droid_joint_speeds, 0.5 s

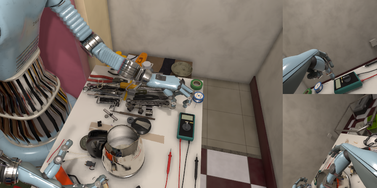R joints -10 26 38 124 85 -48 60, 487 -344 237, 44 89 -6, 79 -42 -44, 108, tips 16 23 126, 25 155 127, 7 155 127, -11 156 122, -28 156 103. L joints 46 12 -27 93 -25 -55 60, 730 4 136, 31 -15 -94, -95 -11 -29, 27, tips 16 -68 126, 26 -111 128, 6 -111 127, -9 -63 71, -20 -61 62. Torso joints 112. Camera 691 -559 815, -13 64 -75, 98 20 0

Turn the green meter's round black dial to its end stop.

[0.00, 0.00, 0.00, 0.00, 0.00, 0.00, 0.00, 0.00, 0.000, 0.000, 0.000, 0.000, 0.000, 0.000, 0.000, 0.000, 0.000, 0.000, 0.000, 0.000, 0.000, 0.000, 0.000, 0.47, 0.00, -0.35, -0.70, 0.20, -0.07, 0.10, 0.75, 0.000, 0.000, 0.000, 0.000, 0.000, 0.000, 0.000, 0.000, 0.000, 0.000, 0.000, 0.000, 0.000, 0.000, 0.000, 0.000]
